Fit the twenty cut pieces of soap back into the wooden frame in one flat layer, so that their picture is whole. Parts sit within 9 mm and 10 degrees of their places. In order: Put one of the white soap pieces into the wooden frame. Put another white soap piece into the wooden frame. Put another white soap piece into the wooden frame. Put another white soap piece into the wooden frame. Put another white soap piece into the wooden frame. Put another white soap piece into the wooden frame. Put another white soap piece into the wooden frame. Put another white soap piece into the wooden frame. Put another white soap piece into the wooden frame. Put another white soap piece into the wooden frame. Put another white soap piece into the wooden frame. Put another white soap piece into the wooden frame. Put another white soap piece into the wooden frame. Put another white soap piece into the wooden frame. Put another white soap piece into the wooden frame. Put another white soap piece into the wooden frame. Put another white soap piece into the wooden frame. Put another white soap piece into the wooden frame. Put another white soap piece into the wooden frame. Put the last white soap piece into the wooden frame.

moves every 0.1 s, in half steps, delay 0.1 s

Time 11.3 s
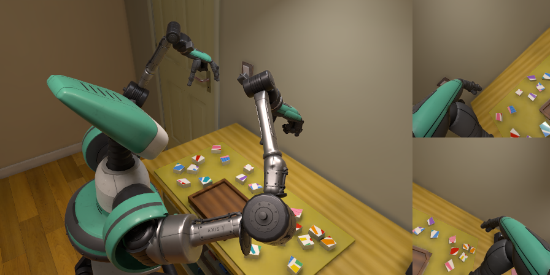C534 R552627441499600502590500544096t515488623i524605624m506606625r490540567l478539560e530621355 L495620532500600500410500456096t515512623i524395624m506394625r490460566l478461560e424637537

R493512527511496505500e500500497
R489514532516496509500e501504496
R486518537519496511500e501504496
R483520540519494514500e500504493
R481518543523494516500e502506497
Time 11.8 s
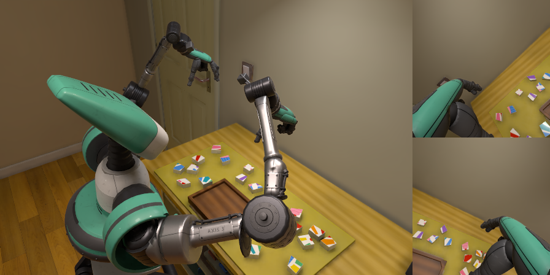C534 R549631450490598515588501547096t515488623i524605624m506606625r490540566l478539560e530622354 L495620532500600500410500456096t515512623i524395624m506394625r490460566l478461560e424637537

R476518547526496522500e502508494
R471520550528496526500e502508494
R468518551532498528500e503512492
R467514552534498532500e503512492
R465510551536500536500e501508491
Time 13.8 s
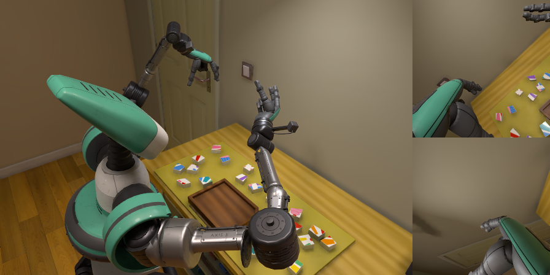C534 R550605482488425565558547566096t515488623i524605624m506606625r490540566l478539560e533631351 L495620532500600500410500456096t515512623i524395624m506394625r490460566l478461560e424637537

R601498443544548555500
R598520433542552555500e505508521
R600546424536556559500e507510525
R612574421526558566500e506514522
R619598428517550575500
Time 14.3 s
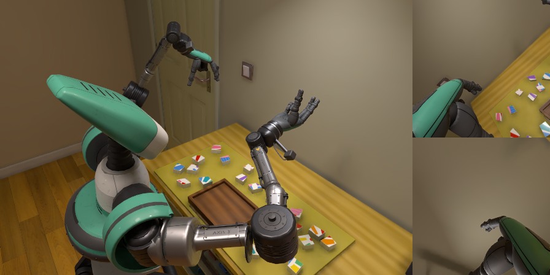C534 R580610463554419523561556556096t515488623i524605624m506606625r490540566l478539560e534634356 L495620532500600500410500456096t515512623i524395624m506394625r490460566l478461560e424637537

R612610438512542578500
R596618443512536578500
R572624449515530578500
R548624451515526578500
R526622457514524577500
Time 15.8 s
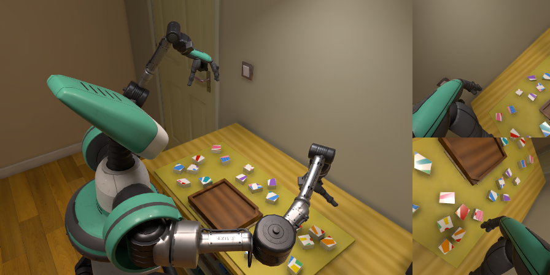C534 R592693438548585478450547572096t515488623i524605624m506606625r490540566l478539560e537651366 L495620532500600500410500456096t515512623i524395624m506394625r490460566l478461560e424637537

R465512511518504540500e498516506
R469510509516504536500e498512503
R471504509516504532500
R475500507514502528500
R481498506512502524500
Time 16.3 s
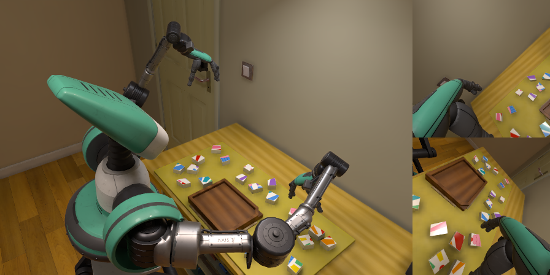C534 R582696441515599492442516580096t515488623i524605624m506606625r490540566l478539560e536655367 L495620532500600500410500456096t515512623i524395624m506394625r490460566l478461560e424637537

R485496507511502518500
R488498506509502514500
R493498502506500509500
R494498501504500505500
R497498500
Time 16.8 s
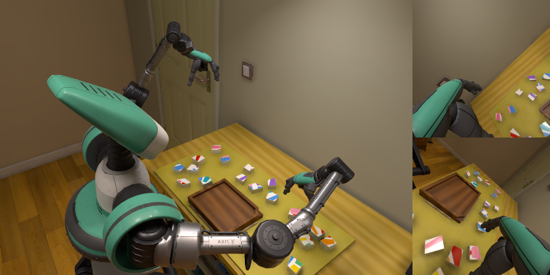C534 R578696443501600500441501581096t515488623i524605624m506606625r490540566l478539560e536658368 L495620532500600500410500456096t515512623i524395624m506394625r490460566l478461560e424637537

hold
hold
R498526499t500501500i500497501m500499500e503504500 L503524510500504500500t500499500i500503501m500501500e475506504
R498556499499498502500t500506501i500490501m500493500e497516500 L507554520500506500500t500494501i500510501m500507500e454518506
R497586498499496502500t500511501i500485501m500488500e495532504 L511584533500512500500t500489501i500515501m500512500e441534506
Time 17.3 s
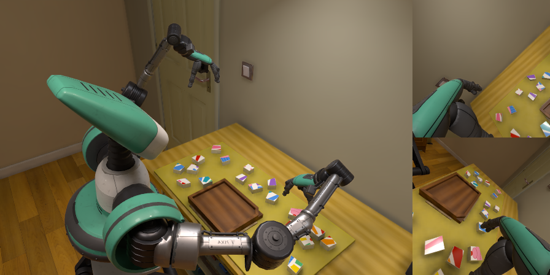C534 R578699442500600500441500581096t515488623i524604625m506606625r490540566l478539560e536658367 L496623533500600500409500458096t515512623i524396625m506394625r490460566l478461560e422638538

R496600499500494500500t500514501i500488500m500488500 L515606543500518500500t500486501i500512500m500512500
R498582499t500513500i500490500m500488500 L516616546498518499500t500487500i500510499m500512500
R498550499500498500500t500512500i500496500m500488500 L517616545498518499500t500488500i500504500m500512500
R498520499t500506500i500495500m500495500 L515614543501520498500t500494500i500505500m500510500
Rt500505500i500496500m500495500 L517614545501520498500t500495500i500504500m500505500
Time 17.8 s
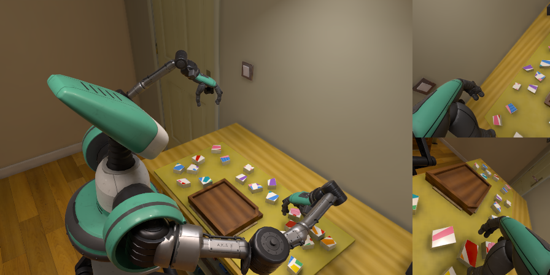C534 R577719442499600500439500579064t515507624i524587626m506587625r490540566l478539560e535666369 L500653544499600500404499473064t515493624i524413625m506414625r490460566l478461560e406647538

R500500500t500504500i500499500m500499500r500500499 L516614546498518499500i500502500m501500500
Rt500506500i500499500m500498500r500500497l501500498 L516616546498518499500t500494500i500503500m500501500r500500498l501500498
Rt500501500r499500500l501500500 L519616546501518498500t500499500i500501500m500501500r500499500l501500500
Rt500499500i500499500m501498500r500500501 L519616546501518498500t500496500i500503500m500504500r500500499l500500499
Ri500499500l500500501 L517616545501518498500t500501500i500501500m500501500r500500501l500500501
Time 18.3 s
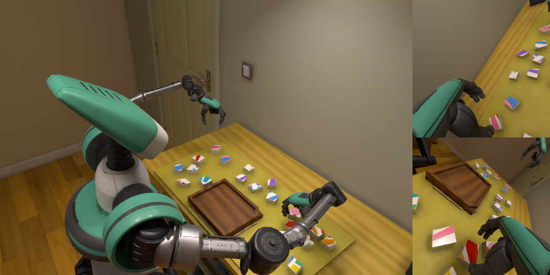C534 R577719442500600500439500579056t515513624i524584626m506584625r490540565l479539559e534667369 L504685557499600500400499491055t515488624i524417625m506417625r490460565l479461559e400652537

Rt500498500m500499500 L517614545501518498500t500501500
L517612545501520498500i500499500
L515606541501518498500
L510578530501514498500
L506546519501508498500
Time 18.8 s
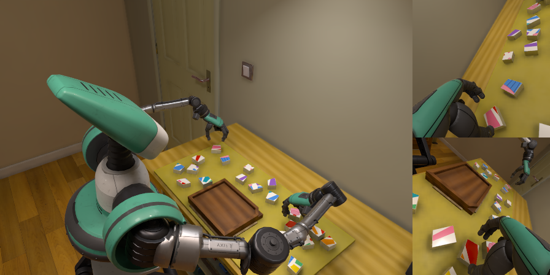C534 R577719442500600500439500579058t515511624i524583626m506583625r490540566l479539559e534667369 L508715568500600499400500508055t515488624i524418625m506418625r490460566l479461560e408661538

L504518508e512502501
L502504501502502501500
hold
L498500499500500500500
hold
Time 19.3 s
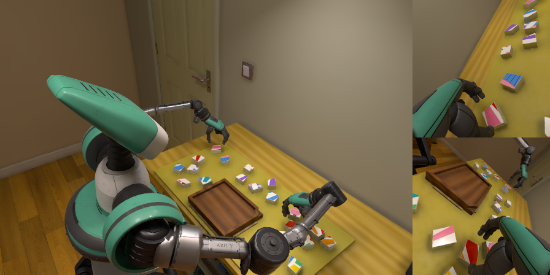C534 R577719442499600500439500579058t515510624i524583626m506583625r490540566l479539559e534667369 L509719570500600500401500511056t515488624i524418625m506418625r490460566l479461560e412663537

R500502500
R501518498
R501536498t500503500i500497500m500497500
R498540499t500508500i500492500m500491500
R499534502t500503500i500496500m500495500
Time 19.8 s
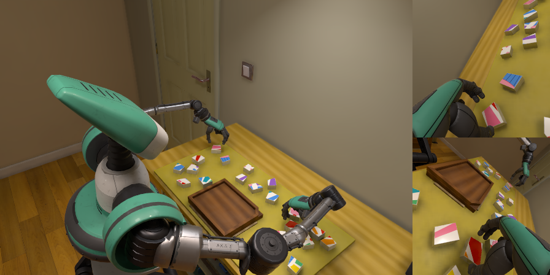C534 R577724442499600500439500579055t515512624i524582626m506582625r490540566l479539559e534668370 L509719570500600500401500511056t515488624i524418625m506418625r490460566l479461560e412663537

R500520500t500505500r500500498l500500499
R500510500t500505499i500499499m500499499r500500497l500500498
R501502498i500498499m500498499l501500497
Rt500505500i500497500r500500497
Rm500497500r500500497l501501498
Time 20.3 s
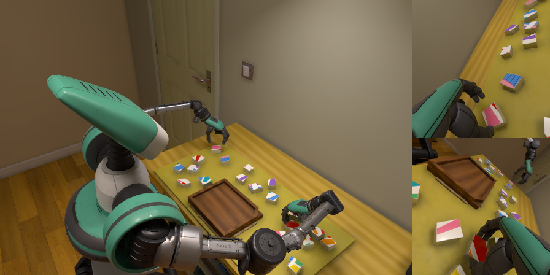C534 R577728442499600500439500579044t515518624i524577625m506577625r490540563l479539557e533670371 L509719570500600500401500511056t515488624i524418625m506418625r490460566l479461560e412663537

Rl500501498
R500490500i500498500m500496500r500501498
R500478500t500505499
R500462500i500497499
R494450501e508478486
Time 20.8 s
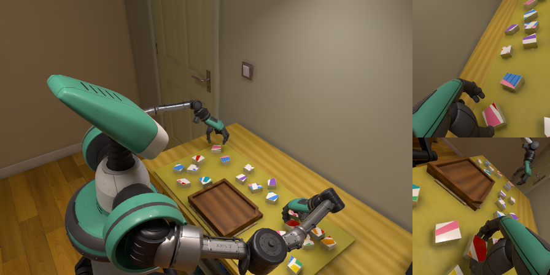C534 R577725442500600500439500579043t515518624i524576625m506577626r490541560l479540555e534670371 L509719570500600500401500511056t515488624i524418625m506418625r490460566l479461560e412663537

R474454508
R449464520
R419470533500502500500
R395468542500504500500
R383478549500504500500e497502470
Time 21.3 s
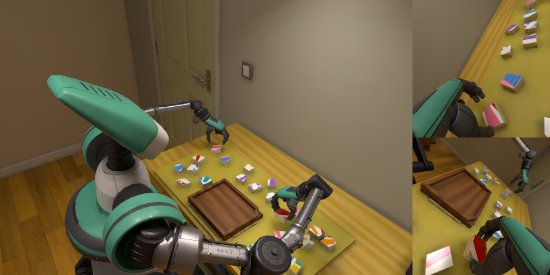C534 R564715447500600500439500580043t515518624i524576625m506576626r490541560l479540555e534667363 L509719570500600500401500511056t515488624i524418625m506418625r490460566l479461560e412663537

R378490549500504503500e497502483
R378498549500506503500
R379500548
R380500549502504501500
R379500551502506501500
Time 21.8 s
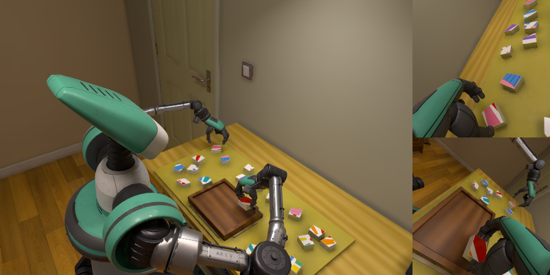C534 R531713461500600499443500582043t515518624i524576625m506576626r490541560l479540555e534669360 L509719570500600500401500511056t515488624i524418625m506418625r490460566l479461560e412663537

R378498549e502502538
R379500548500504500500e502498548
R384504547500506500500
R391508544
R419508533502502501500
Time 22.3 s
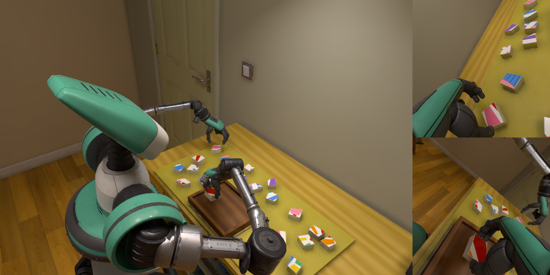C534 R498713474500600499447501585043t515518624i524576625m506576626r490541560l479540555e534670371 L509719570500600500401500511056t515488624i524418625m506418625r490460566l479461560e411663538

R451508519502502501500
R478506506
hold
hold
hold
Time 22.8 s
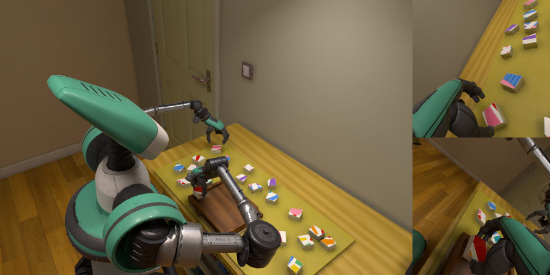C534 R489715477500600500448500585043t515518624i524576625m506576626r490541560l479540555e532672379 L509719570500600500401500511056t515488624i524418625m506418625r490460566l479461560e411663538

R500514500501500498500 L497520500
R500528497502500497500 L497540500t500497500i500503500m500503500
R498534499 L497544500t500491500i500509500m500508500
R497528500503500500500 L498534499t500498500i500501500m500501500
R496518499 L500520500t500495500i500502500m500502500r500500498l500500499
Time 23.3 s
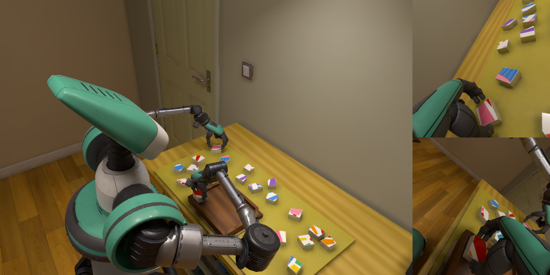C534 R489721477501600501448499585043t515518624i524576625m506576626r490541560l479540555e531674378 L509726570500600500401500511046t515484624i524423625m506423625r490460566l479461560e412665537

R496508499t501504499i499499500 L500510500t500496500i500501500m500502500r500500497l500500497
R498504499t500501500i500499500m500499500 Li500503500
R500502500t500499500i500501500m500501500 Lt500496500i500503500r500500497
Rt500499500i500501500m500502500 Lt500495499i500504499m500502499r500500497l500499498
Rt500498500i500502500m500502500 L500498500m500503499
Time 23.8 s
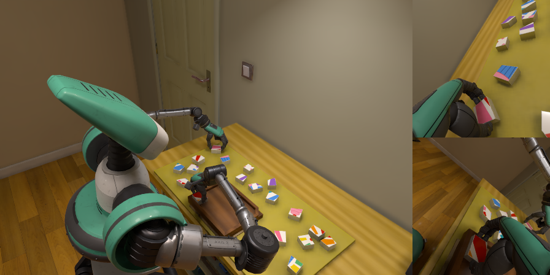C534 R488723477501600502448499585045t515516624i524576625m506577626r490541560l479540555e531676377 L509728570500600500401500511043t515482625i524423625m506424625r490460563l479461557e412666537

Rt500497500i500503500m500503500 L500490500r500499498l500499498
Rt500495500i500506500m500505500r500500501l500500501 L500478500i499503500m500502500
R500494500r500500502l500500502 L498462499
R500486500t500497500r500500503 L498452496
R498470499r499500503l500500502 L496460475500504500500
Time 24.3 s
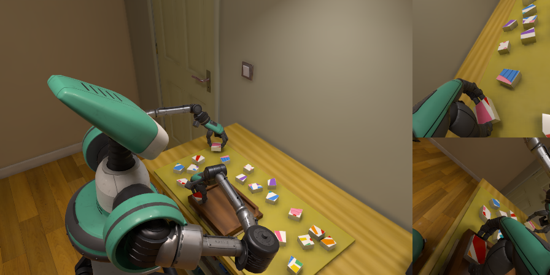C534 R488722477501600502448499585056t515512624i524582625m506583626r491541562l479540556e531675378 L509723570500600500401500511042t515481624i523423625m506425625r490459560l478460554e412665537

R502460497t500502500i500497500m500497499r500500504l500499503 L493474448500510500500
R524468488500506500500t500506500i500497500r500500502l500499502e509476484 L488480417500518500500
R549482476498516499500t500502500m500498500r500500502l500499502 L486476393500526500500
R577490462500528500500t500504500m500499500 L484478382499528502500
R599494453499538502500t500499500 L485482381499528502500
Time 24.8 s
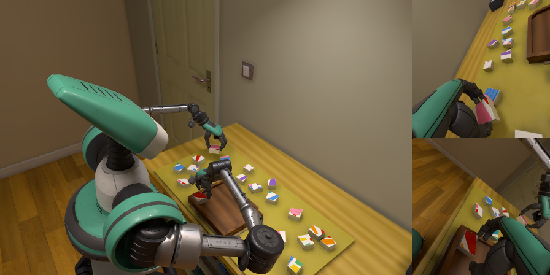C534 R496715474502600501455499589050t515515624i524580625m506580625r490541566l478539559e533671374 L506716550500600501403500526042t515481624i523423625m506425625r490459560l478460554e404660537

R609498448499544502500 L485486381498528499500
R609500448500544500500l501500500 L484490382497530500500
R608500450500544500500 L483494381499530502500
R608498450498544499500 L484496379500528500500
R610498451498544499500e493482448 L485498381498528499500
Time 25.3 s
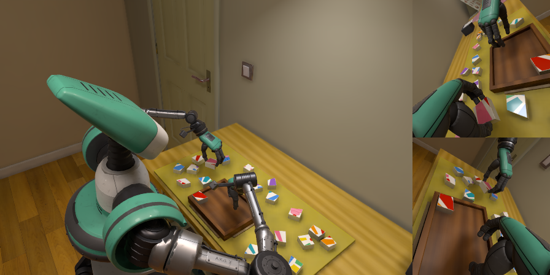C534 R525715460501600501494499600051t515514624i524580625m506580625r490540566l479539560e533669353 L502713518500600501414500551042t515481624i523423625m506425625r490459560l478460554e399658537

R608500450500542500500 L484500382497528500500e518506503
R609500448500542500500 L484504387499528502500
R609500448500544500500 L488508395500528500500
R608498450498544499500 L490510421497520500500
R608500450498544499500 L494508454497512500500
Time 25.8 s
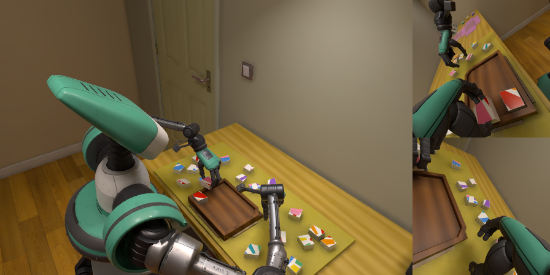C534 R555715447501600500535500594051t515514624i524580625m506580625r490540566l479539560e530666341 L498714488500600500430500571042t515481624i523423625m506425625r490459560l478460554e405661537

R608498450500544500500 L495504479
R608498450500544500500
R608500450500544500500e504490505 L500500500
R608500450500544500500
R604506452498544499500
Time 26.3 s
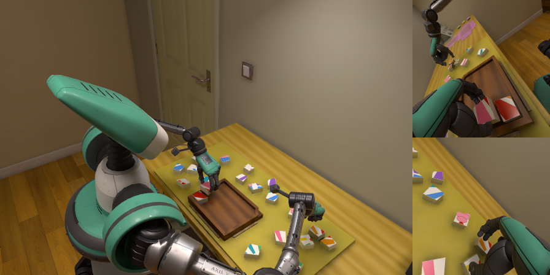C534 R585715433499600500570500571051t515514624i524580625m506580625r490540566l479539560e530664339 L498715484500600499432500573042t515481624i523423625m506425625r490459560l478460554e407663537

R596516456498542499500
R570518469500530497500
R540518482500520497500
R516510495 Lt502495500i500503500
R504502498
